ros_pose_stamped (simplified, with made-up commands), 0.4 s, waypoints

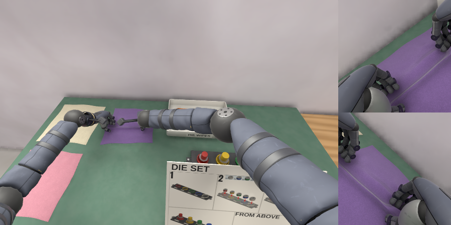R 611 143 17, 3 10 -99, 98 21 5, 20, tips 15 29 125, 21 64 125, 4 64 125, -13 65 122, -28 67 109. L 608 309 17, 1 -14 -99, -98 18 -3, 29, tips 15 -25 125, 21 -69 126, 4 -69 125, -13 -69 122, -27 -71 109. Base. Head 0 48. Camera 129 0 662, 67 0 -74, 0 -100 0
right_pose: {position: {x: 0.6112, y: 0.1434, z: 0.0166}, orientation: {x: -0.628, y: -0.777, z: -0.049, w: 0.020}}
right_gripper: {position: 0.0202}
right_thumb: {thumb_x: 0.0151, thumb_y: 0.0290, thumb_z: 0.1247}
right_index: {index_x: 0.0208, index_y: 0.0642, index_z: 0.1253}
right_middle: {middle_x: 0.0044, middle_y: 0.0642, middle_z: 0.1254}
right_ring: {ring_x: -0.0127, ring_y: 0.0648, ring_z: 0.1218}
right_little: {little_x: -0.0280, little_y: 0.0669, little_z: 0.1094}
left_pose: {position: {x: 0.6083, y: 0.3093, z: 0.0166}, orientation: {x: 0.639, y: -0.766, z: 0.057, w: 0.043}}
left_gripper: {position: 0.0292}
left_thumb: {thumb_x: 0.0153, thumb_y: -0.0251, thumb_z: 0.1245}
left_index: {index_x: 0.0210, index_y: -0.0691, index_z: 0.1259}
left_middle: {middle_x: 0.0041, middle_y: -0.0694, middle_z: 0.1250}
left_ring: {ring_x: -0.0126, ring_y: -0.0692, ring_z: 0.1218}
left_little: {little_x: -0.0271, little_y: -0.0714, little_z: 0.1094}
base: {forward: 0.0000, left: 0.0000, turn_left: 0.000}
head: {pan: 0.000, tilt: 0.839}

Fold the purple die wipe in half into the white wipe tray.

right_pose: {position: {x: 0.6114, y: 0.1435, z: 0.0121}, orientation: {x: -0.628, y: -0.777, z: -0.049, w: 0.021}}
right_gripper: {position: 0.0177}
right_thumb: {thumb_x: 0.0150, thumb_y: 0.0319, thumb_z: 0.1236}
right_index: {index_x: 0.0208, index_y: 0.0632, index_z: 0.1253}
right_middle: {middle_x: 0.0044, middle_y: 0.0632, middle_z: 0.1254}
right_ring: {ring_x: -0.0127, ring_y: 0.0598, ring_z: 0.1218}
right_little: {little_x: -0.0270, little_y: 0.0619, little_z: 0.1094}
left_pose: {position: {x: 0.6083, y: 0.3095, z: 0.0130}, orientation: {x: 0.639, y: -0.766, z: 0.057, w: 0.043}}
left_gripper: {position: 0.0272}
left_thumb: {thumb_x: 0.0153, thumb_y: -0.0271, thumb_z: 0.1235}
left_index: {index_x: 0.0210, index_y: -0.0661, index_z: 0.1249}
left_middle: {middle_x: 0.0043, middle_y: -0.0702, middle_z: 0.1252}
left_ring: {ring_x: -0.0126, ring_y: -0.0652, ring_z: 0.1218}
left_little: {little_x: -0.0271, little_y: -0.0664, little_z: 0.1094}
